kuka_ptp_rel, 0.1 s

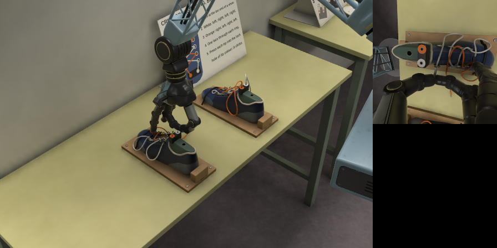R joints 8 57 4 98 7 35 -1, 692 -18 101, -16 14 -98, 97 -17 -18, 0, tips 0 -10 157, 30 96 176, 0 7 159, -30 106 172. Torso joints 694. Base. Camera 60 969 1087, 41 -66 -63, -86 -52 -2

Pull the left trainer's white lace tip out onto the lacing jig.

PTP_REL {A1 0.21, A2 -0.25, A3 -0.55, A4 1.03, A5 -0.16, A6 -1.72, A7 0.04}
SET_thumb({thumb_x 0.0, thumb_y -3.3, thumb_z 2.4})
SET_index({index_x 0.0, index_y 2.7, index_z -1.2})
SET_middle({middle_x 0.0, middle_y 3.6, middle_z 3.4})
SET_ring({ring_x 0.0, ring_y 1.9, ring_z -1.9})
